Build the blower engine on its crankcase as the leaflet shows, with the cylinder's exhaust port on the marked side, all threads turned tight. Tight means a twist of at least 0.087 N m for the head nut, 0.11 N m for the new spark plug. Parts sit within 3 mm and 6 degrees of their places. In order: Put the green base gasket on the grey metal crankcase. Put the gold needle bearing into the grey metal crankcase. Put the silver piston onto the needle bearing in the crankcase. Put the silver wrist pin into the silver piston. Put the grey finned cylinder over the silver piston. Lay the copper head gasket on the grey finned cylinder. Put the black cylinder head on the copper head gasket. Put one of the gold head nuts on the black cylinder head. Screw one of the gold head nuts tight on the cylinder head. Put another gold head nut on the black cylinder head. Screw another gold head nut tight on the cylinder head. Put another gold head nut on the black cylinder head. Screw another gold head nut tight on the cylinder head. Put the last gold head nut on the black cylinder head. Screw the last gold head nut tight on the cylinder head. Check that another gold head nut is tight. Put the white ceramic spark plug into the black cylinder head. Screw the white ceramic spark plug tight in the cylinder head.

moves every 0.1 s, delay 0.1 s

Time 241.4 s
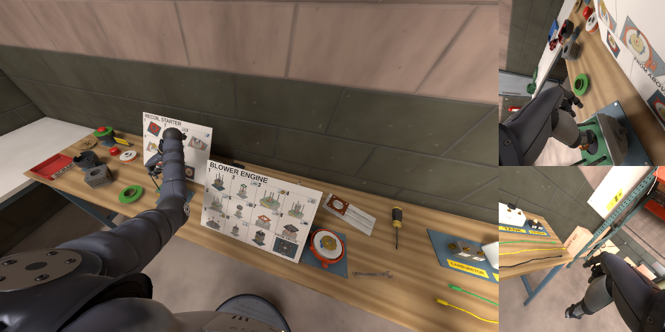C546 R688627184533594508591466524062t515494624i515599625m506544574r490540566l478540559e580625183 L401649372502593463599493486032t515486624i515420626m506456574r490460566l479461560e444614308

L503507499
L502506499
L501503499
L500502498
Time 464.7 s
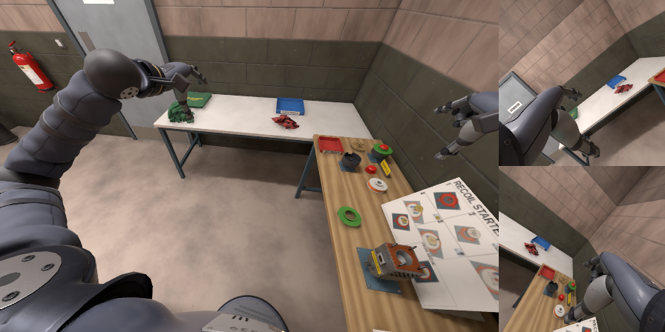C546 R606555328513587548523450584070t515487623i515601625m506543574r490540566l478539559e639560227 L461555368513587548477550416096t515512623i524394624m507393625r490460566l479461560e386570302

B535500500
B545500500
B553500500
B559500500
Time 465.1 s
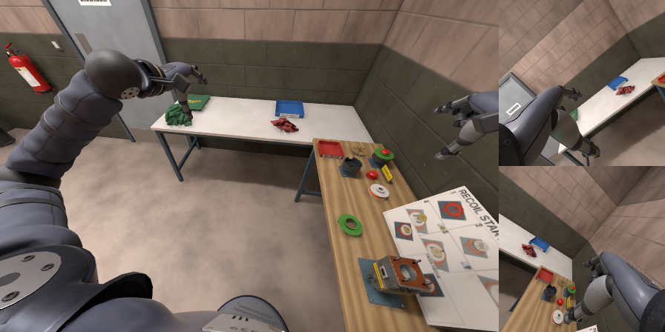C546 R606555328513586548523450583070t515487623i515601625m506543574r490540566l478539559e639560227 L461555368513587548477550417096t515512623i524394624m507393625r490460566l479461560e386570303

B563500501
B564500501
R500500499 B562500501
B558500501
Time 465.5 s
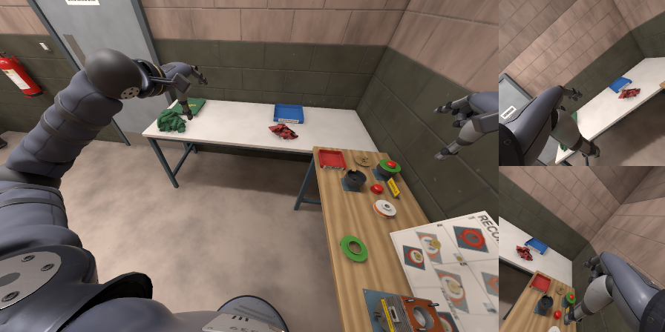C546 R606555328513587548523450584070t515487623i515601625m506543574r490540566l478539559e639560226 L461555368513587548477550416096t515512623i524394624m507393625r490460566l479461560e386570302

B552500501
B545500500
B535500500
B523500500
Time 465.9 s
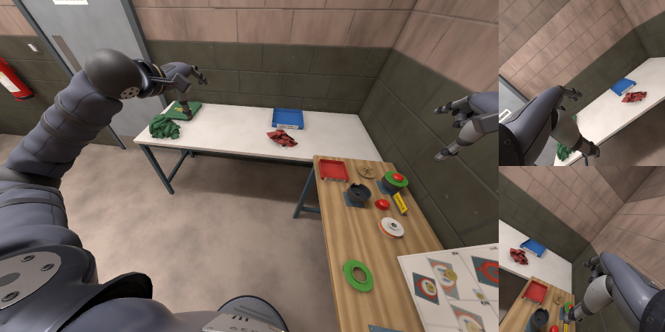C547 R606555328513587548523450584070t515487623i515601625m506543574r490540566l478539559e639560225 L461556368513587548477549416096t515512623i524394624m507393625r490460566l479461560e385570301

B511500500
B502500498
B499500494
B499500488
